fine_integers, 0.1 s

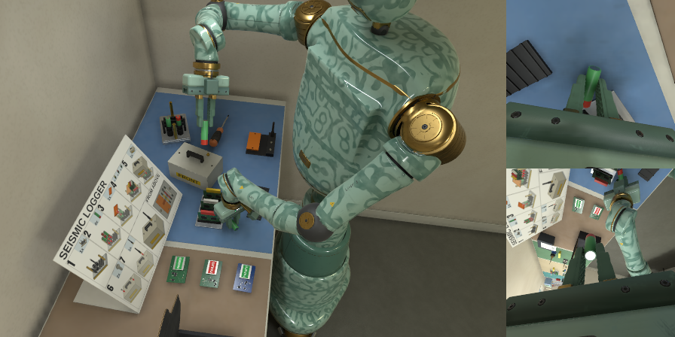R 396 -125 392, 23 47 -85, -97 0 -26, 17. L 352 -32 17, 0 -1 -100, 97 23 -1, 17. Base. Camera 596 579 1040, -29 -59 -75, -92 40 5
39601,-12479,39234,-19040,17852,2104,1726,35209,-3162,1662,19512,24575,-166,1726,0,0,0

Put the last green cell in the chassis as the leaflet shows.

39609,-14972,37911,-18924,18479,2135,1136,34937,-3095,3222,19493,24572,-164,1149,0,-3,-4
